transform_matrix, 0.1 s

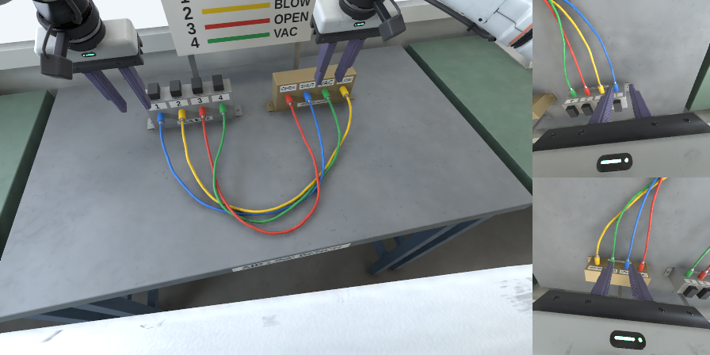R 614 -204 143, 26 2 -97, -9 100 0, 36. L 576 208 143, 25 2 -97, -9 100 0, 36. Base. Head -7 57. Camera 139 -8 499, 54 -6 -84, -12 -99 0
right matrix: -0.962 -0.088 0.257 0.614 -0.086 0.996 0.018 -0.204 -0.257 -0.004 -0.966 0.143; gripper: 0.036
left matrix: -0.963 -0.091 0.252 0.576 -0.089 0.996 0.022 0.208 -0.253 -0.001 -0.967 0.143; gripper: 0.036
base: 0.000 0.000 0.000
head: -0.120 1.000

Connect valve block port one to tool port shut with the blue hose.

right matrix: -0.965 -0.089 0.249 0.584 -0.087 0.996 0.020 -0.229 -0.249 -0.003 -0.968 0.167
left matrix: -0.965 -0.092 0.247 0.543 -0.089 0.996 0.023 0.227 -0.248 0.000 -0.969 0.167
head: -0.119 0.998
